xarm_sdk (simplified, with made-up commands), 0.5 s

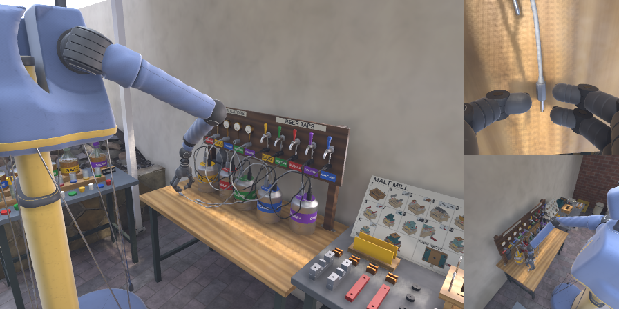R 637 161 48, -2 18 -98, -100 4 3, 22, tips 0 -23 159, 15 21 160, -15 21 160. Base. Camera -212 -1355 845, 61 73 -31, 77 -64 2
arm.set_servo_cartesian([636.7, 161.1, 47.8, 178.2, 10.2, -92.6])
arm.set_gripper_position(122)
arm.move_thumb(0.0, -23.1, 158.7)
arm.move_index(15.2, 21.4, 159.8)
arm.move_middle(-15.2, 21.3, 160.2)
base.move(0.0, 0.0, 0.0)

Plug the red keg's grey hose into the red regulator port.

arm.set_servo_cartesian([637.3, 161.3, 6.4, 178.3, 9.8, -87.7])
arm.move_thumb(0.0, -23.0, 158.7)
arm.move_index(15.2, 21.5, 159.8)
arm.move_middle(-15.2, 22.1, 160.4)
